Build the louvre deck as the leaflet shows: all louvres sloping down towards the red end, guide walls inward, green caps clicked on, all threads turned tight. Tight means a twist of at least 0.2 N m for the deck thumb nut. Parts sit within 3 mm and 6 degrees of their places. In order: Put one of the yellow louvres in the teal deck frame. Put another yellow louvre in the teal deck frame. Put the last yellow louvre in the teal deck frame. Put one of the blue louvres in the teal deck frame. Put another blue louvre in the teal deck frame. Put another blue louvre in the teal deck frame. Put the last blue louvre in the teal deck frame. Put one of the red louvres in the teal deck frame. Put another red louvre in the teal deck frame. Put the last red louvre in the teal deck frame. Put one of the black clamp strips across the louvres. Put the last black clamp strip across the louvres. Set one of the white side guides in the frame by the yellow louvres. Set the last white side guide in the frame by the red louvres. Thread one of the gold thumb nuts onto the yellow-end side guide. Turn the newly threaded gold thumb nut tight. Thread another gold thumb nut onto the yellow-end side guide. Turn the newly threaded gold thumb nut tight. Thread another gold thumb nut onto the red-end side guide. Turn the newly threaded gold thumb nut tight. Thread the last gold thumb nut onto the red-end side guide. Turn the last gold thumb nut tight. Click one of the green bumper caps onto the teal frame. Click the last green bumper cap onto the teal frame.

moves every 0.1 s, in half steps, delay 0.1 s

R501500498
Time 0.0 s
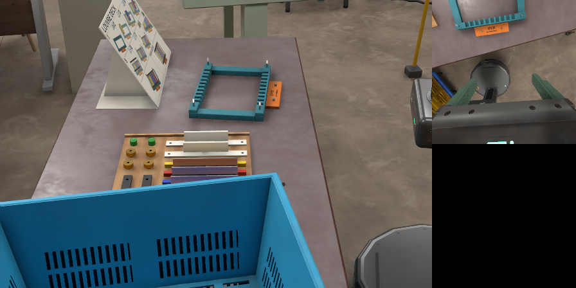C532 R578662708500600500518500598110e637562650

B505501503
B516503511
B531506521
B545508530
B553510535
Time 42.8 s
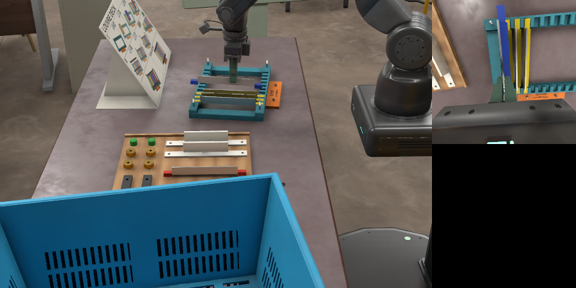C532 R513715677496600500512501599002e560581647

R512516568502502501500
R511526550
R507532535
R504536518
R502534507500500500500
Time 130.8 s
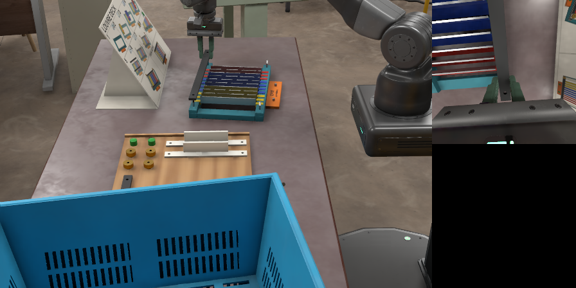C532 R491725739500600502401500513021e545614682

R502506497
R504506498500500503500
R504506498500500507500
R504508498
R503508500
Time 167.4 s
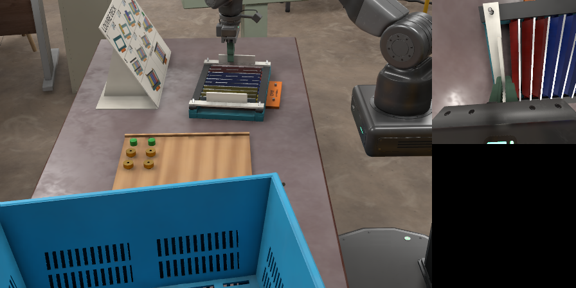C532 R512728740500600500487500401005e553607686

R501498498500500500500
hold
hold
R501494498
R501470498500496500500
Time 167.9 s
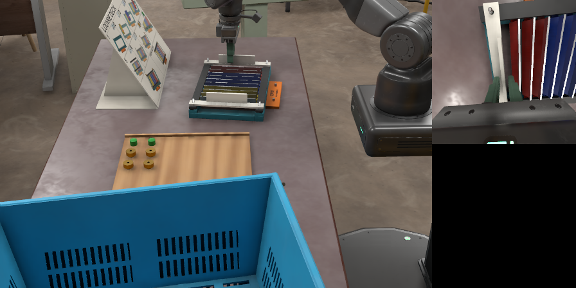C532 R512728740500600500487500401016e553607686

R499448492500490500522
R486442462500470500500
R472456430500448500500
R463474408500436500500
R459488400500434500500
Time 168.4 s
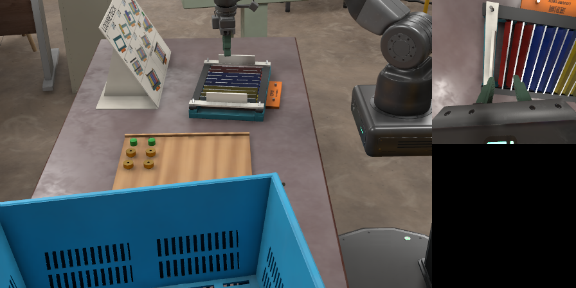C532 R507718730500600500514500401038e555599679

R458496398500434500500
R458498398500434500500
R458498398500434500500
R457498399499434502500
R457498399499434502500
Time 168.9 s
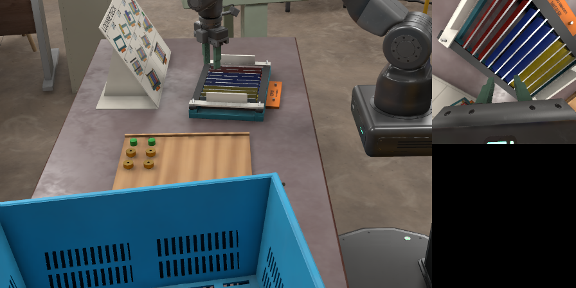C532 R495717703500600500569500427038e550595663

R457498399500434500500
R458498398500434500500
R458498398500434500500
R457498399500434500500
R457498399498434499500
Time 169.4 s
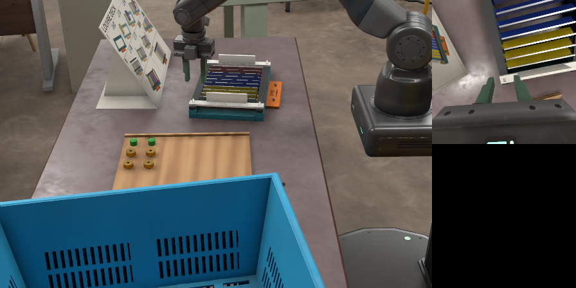C532 R484717677500600501598500481038e545594648

R459498400498434499500
R459498400499434502500
R457498399499434502500
R458500398500434500500
R457500399500434500500
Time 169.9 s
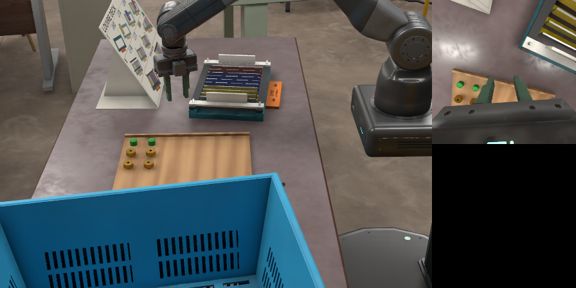C532 R472717650500600500591500541038e540597633

R459498400499434502500
R459500403499436502500
R461504407500438500500
R466516418500444500500
R472530433500456500500
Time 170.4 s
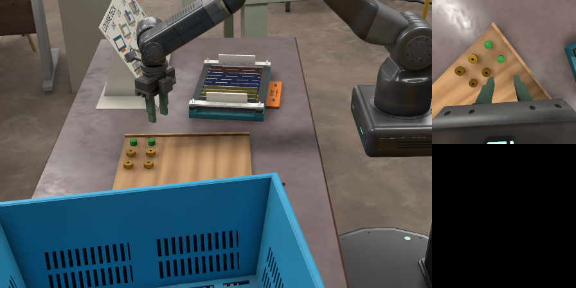C532 R461718624500600501553499585038e536603619

R478546452499476502500
R485556467499492502500
R493552482
R499542492
R503522500
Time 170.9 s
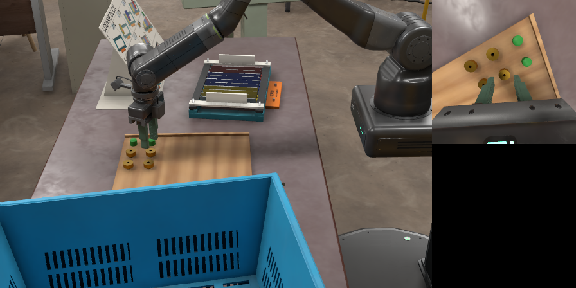C532 R456730614500600501539500592038e530614611

R502506501
hold
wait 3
R503498502
R502498504
hold
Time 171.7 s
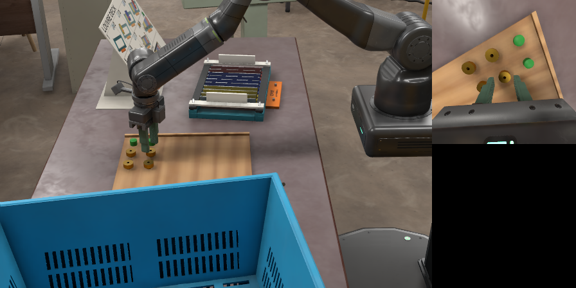C532 R456733614500600500539500592038e529616611

hold
hold
R502512501
R502524501
R502530501
R502522501
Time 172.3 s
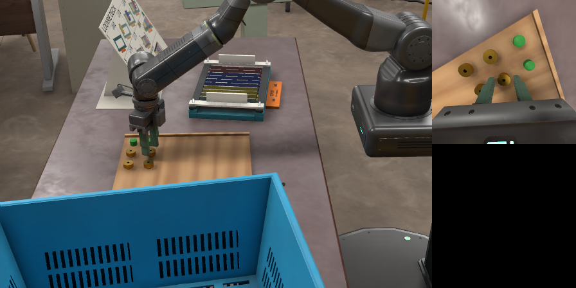C532 R456736615500600500539500592038e528618611

R503512500
hold
hold
R502498501500500500462
hold
hold
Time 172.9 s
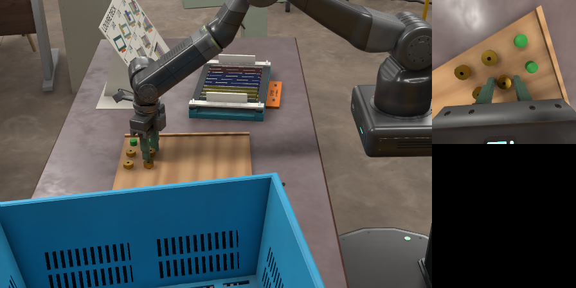C532 R456739615500600500539500592038e527620611

hold
hold
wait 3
R502474501
R503448502500494500500
R510424507500464500500
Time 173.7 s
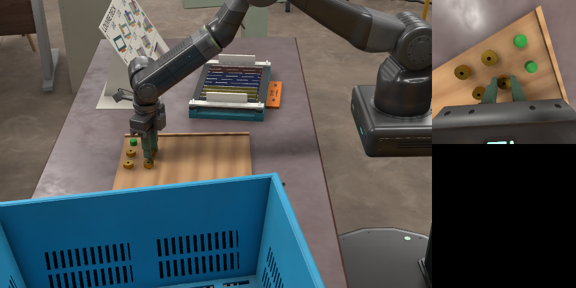C532 R456737615500600500539500592024e528619611

R521418513500434500500
R538426526500418500500
R556444539500414500500
R569466548501412498500
R575482553501412498500
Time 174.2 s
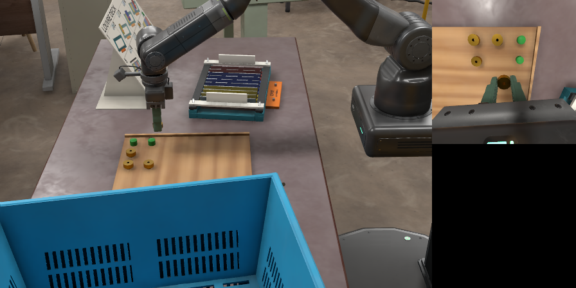C532 R463719620499600500484500599024e537603615

R580494553501412498500
R581496555500412500500
R580498553500410500500
R579498555500412500500
R579500555501412498500
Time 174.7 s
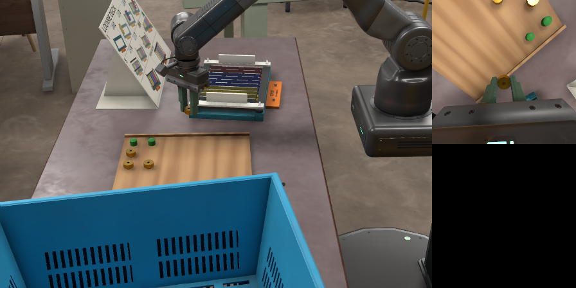C532 R484717634499600500417500556024e547590623

R580498553501412498500
R580498553501412498500
R580498553500412500500
R580498553500410500500
R580498553500410500500
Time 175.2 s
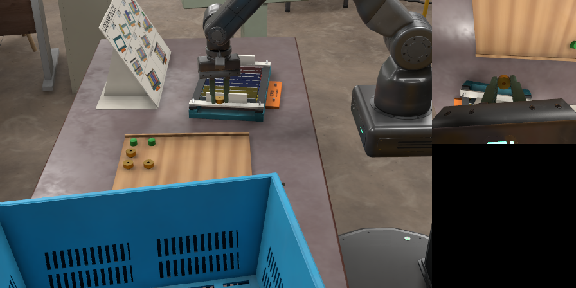C532 R505717648500600500402500479024e555582631

R577500554500412500500
R574502552500416500500
R567506544502426501500
R559512538503440500500
R546518529501464498500
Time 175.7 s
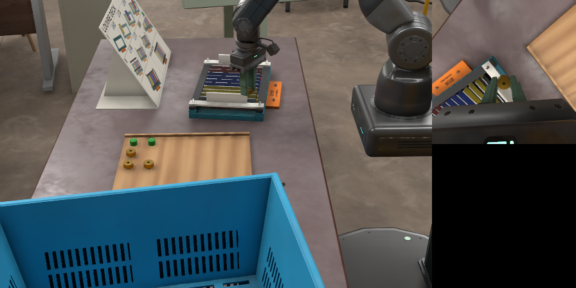C532 R524718662500600499444499417024e562578639

R532522521
R517528510
R509530504
R504520501
hold
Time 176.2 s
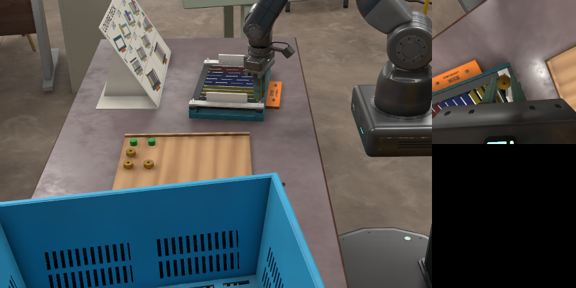C532 R532724667501600500458500409024e559580644

hold
R501498498
hold
hold
R501498498
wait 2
R501506496
R501512496
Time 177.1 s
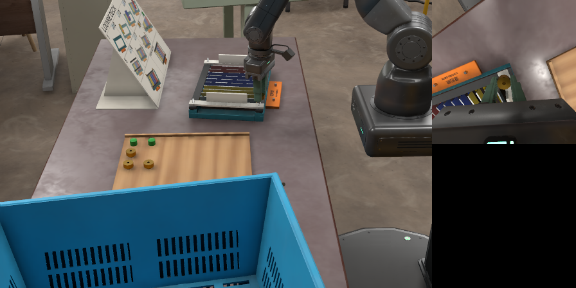C532 R532725667501600500458500409024e558581644

R500516497
R501514498
R501512498
hold
hold
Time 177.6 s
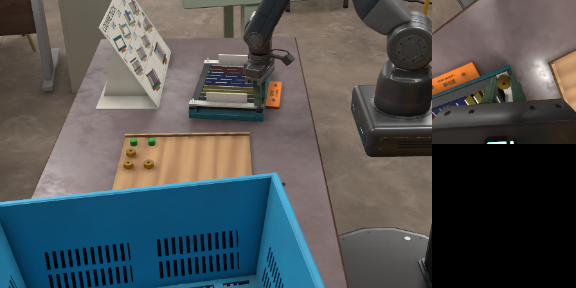C532 R532729666501600500458500409024e555584644

R501500498499546502500
R501500498499592502500
R501500498500614500500
R501500498500616500500
R501500498500614500500
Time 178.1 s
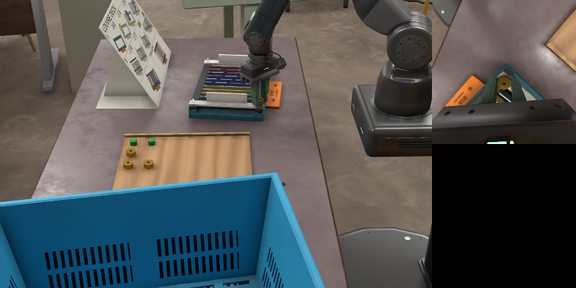C532 R532729666501600500418500443024e555584644

R501500498500614500500
R502500497502614501500
R502500497502614501500
R502500497500614500500
R502500497500614500500
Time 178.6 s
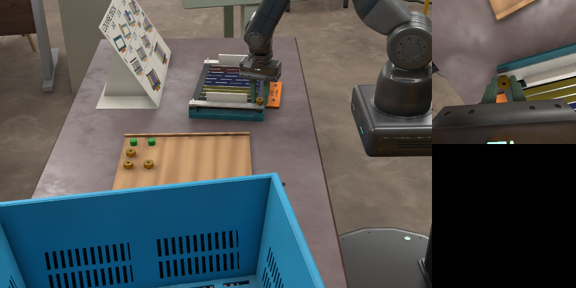C532 R531729666500600500410500543024e555583644

R501500498500614500500
R502500497499614502500
R502500497500614500500
R502500497500614500500
R502500497500614500500
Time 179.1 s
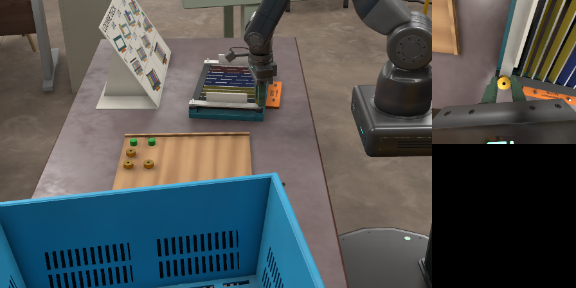C532 R531729666500600500492500600024e555584644

R502500497500614500500
R502500497500614500500
R502500497500614500500
R502500497500614500500
R502500497500614500500
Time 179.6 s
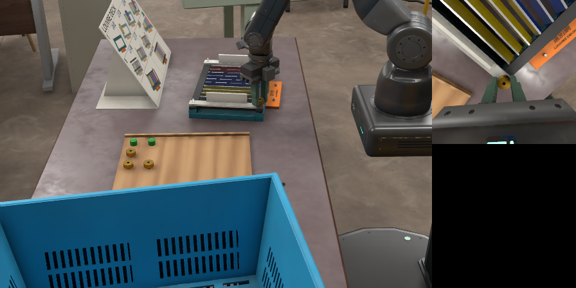C532 R531729666500600500582500557024e555584644

R502500497500614500500
R502500497500614500500
R502502497500614500500
R502502497500614500500
R502502497500614500500
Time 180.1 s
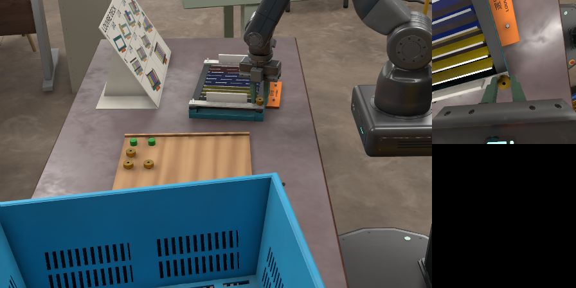C532 R532729666500600500591500458024e555584644

R502502497500614500500
R502502497500616500500
R502502497500608500500
R502502497500568500500
hold
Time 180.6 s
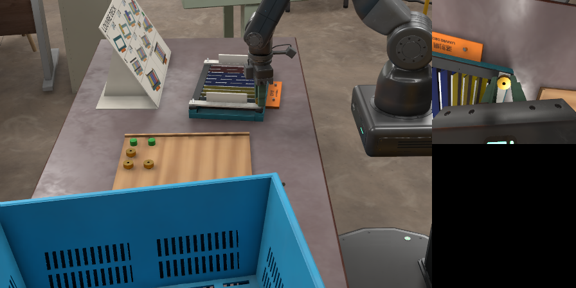C532 R532729666500600500511500401024e555584644

R502502497500504500500
hold
hold
R502502497500498500510
R502502497500498500509
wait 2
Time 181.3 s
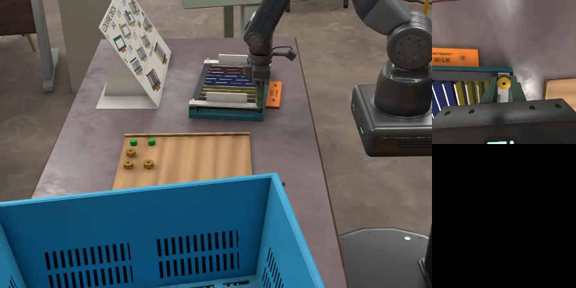C532 R532729666500600500499500400024e555584644

hold
hold
R500498500500492500500
R500498500500454500500
R501498498500412500500
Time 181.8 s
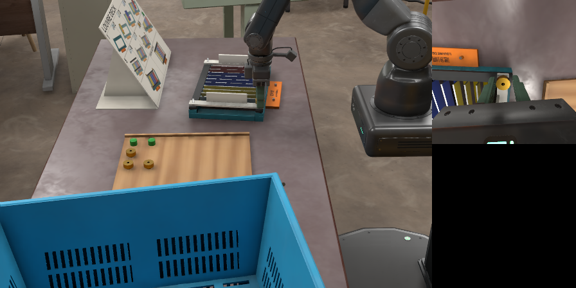C532 R532729666500600500502500400033e555584644

R503498500500390500500
R503498500500386500500
R502498501500386500500
R500498500500386500500
R501498498500386500500
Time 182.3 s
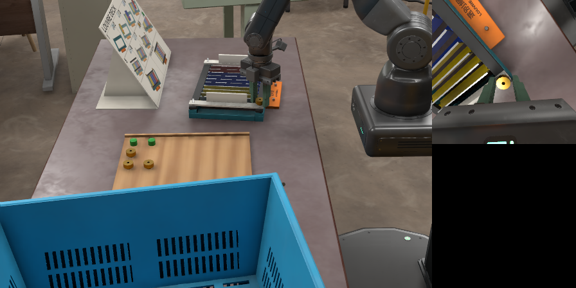C532 R532729666500600500581500442033e555584644

R501498498500386500500
R503500500500386500500
R503500500500386500500
R503498500500386500500
R501498498500386500500
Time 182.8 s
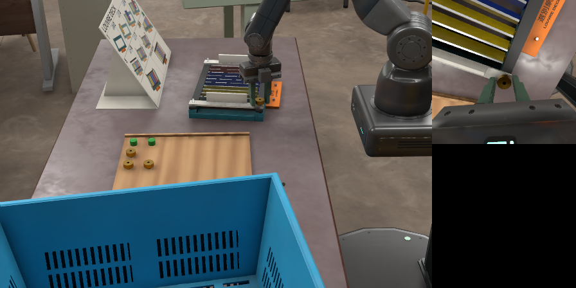C532 R531729666500600500591500541033e555584644

R503498500500386500500
R503498500500386500500
R502498501500386500500
R500500500500386500500
R501500498500386500500
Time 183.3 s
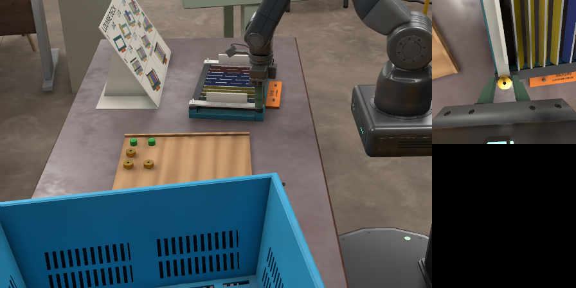C532 R532729666500600500510500599033e555584644

R501498498500386500500
R503498500500384500500
R503498500500384500500
R501498498500386500500
R501498498500386500500
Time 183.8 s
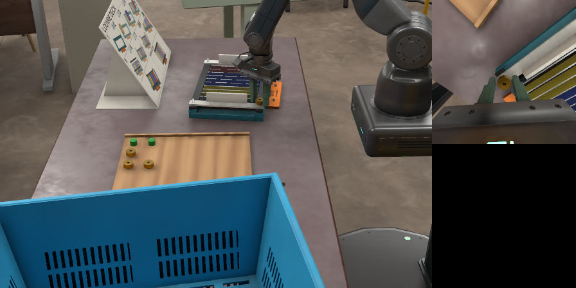C532 R532729666500600500419500558033e555584644

R501498498502386501500
R503498500502386501500
R503498500500386500500
R502500501500394500500
R500500500500432500500
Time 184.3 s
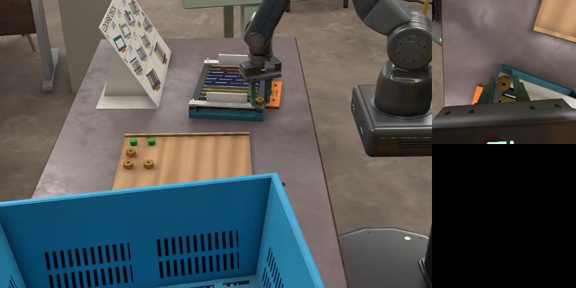C532 R532729666500600500409500459033e555584644

hold
hold
R503498500500500500467
hold
hold
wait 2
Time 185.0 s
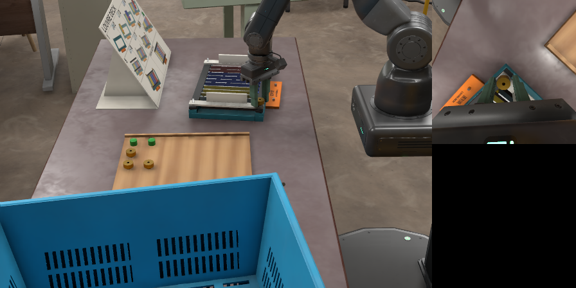C532 R532729666501600500426500433033e555584644

hold
R500498500499508502500
R500500500499546502500
R500500500500588500500
R500500500502610501500
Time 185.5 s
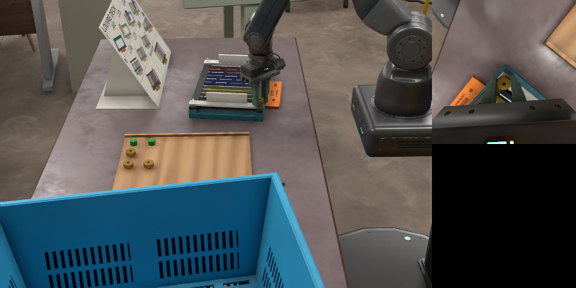C532 R532729666501600500417500444024e555584644

R500500500502614501500
R501500498500614500500
R501500498500614500500
R503500500500614500500
R503500500500616500500
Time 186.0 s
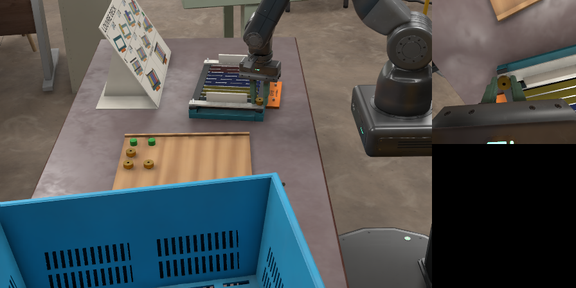C532 R531729666500600500409500542024e555584644

R503500500500616500500
R503500500500614500500
R504500498500614500500
R504500498500614500500
R504500498500614500500
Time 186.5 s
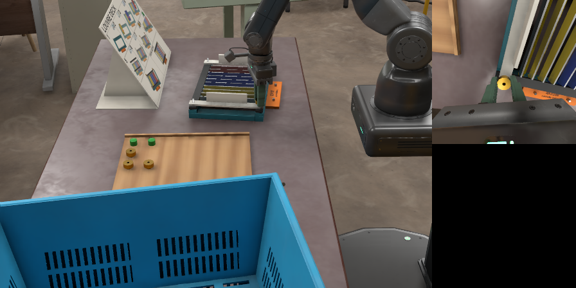C532 R531729666500600500491500600024e555584644

R504500498500614500500
R504500498500614500500
R504500495500614500500
R504500495500614500500
R504500495500616500500
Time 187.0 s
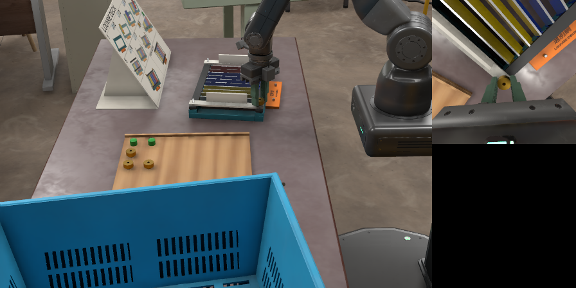C532 R531729667500600500582500558024e555584644

R504500495500616500500
R502500494500614500500
R502500494500614500500
R501500496500614500500
R501500496499614502500
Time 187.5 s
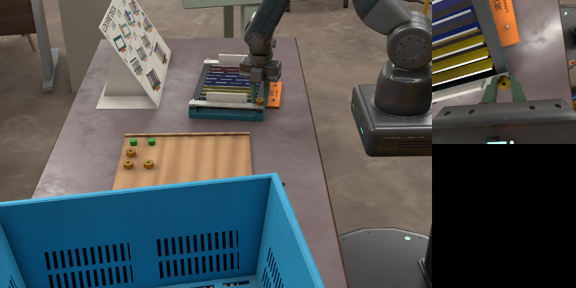C532 R532729667500600501591500458024e555584644

R501500496499614502500
R501500496499614502500
R499500494499606502500
R498500496500568500500
R500500497500526500500
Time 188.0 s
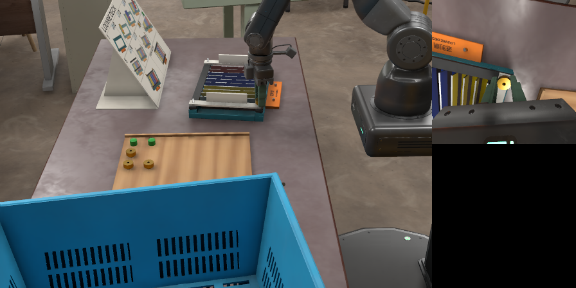C532 R532729666501600500511500401024e555584644

hold
hold
R500500497499498502510
R500500497499498502509
hold
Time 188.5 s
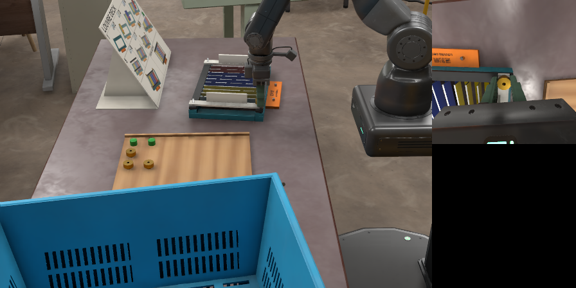C532 R532729666500600500499500400024e555584644

R500500497500500500500
hold
hold
R501498498500492500500
R501498498500452500500
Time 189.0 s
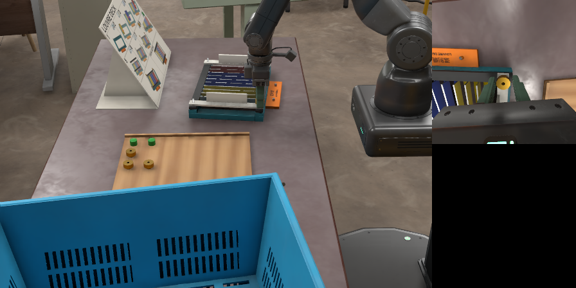C532 R532729666501600500499500400033e555584644

R501498498499410502500
R502498501499390502500
R502500501500386500500
R501500498500386500500
R501498498500386500500
